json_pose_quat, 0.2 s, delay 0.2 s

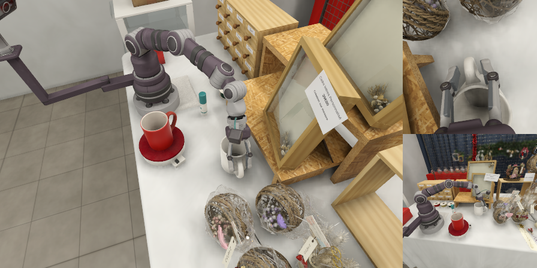R 405 162 86, 43 -7 -90, -16 -99 0, 32. Camera 686 15 588, -63 13 -77, 29 95 -8
{"arm": {"position": [0.405, 0.162, 0.086], "rotation": [0.019, 0.971, -0.078, 0.224], "gripper": 0.032}}

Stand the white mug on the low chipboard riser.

{"arm": {"position": [0.405, 0.162, 0.087], "rotation": [0.019, 0.971, -0.075, 0.224], "gripper": 0.000}}
